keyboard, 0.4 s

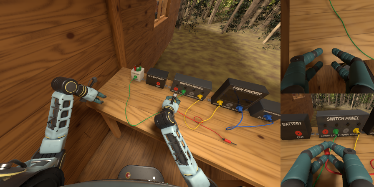R 207 466 363, 45 39 80, 87 0 -49, 0, tips 19 -2 131, 19 7 133, -19 10 132, -19 -7 131. L -242 452 368, 27 87 42, 85 0 -53, 20, tips 19 18 131, 19 -18 131, -19 -18 131, -19 18 131. Base. Camera 565, 0 75 67, 100 0 0

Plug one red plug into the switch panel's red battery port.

R> d8 f6 w14 L> d1 x1
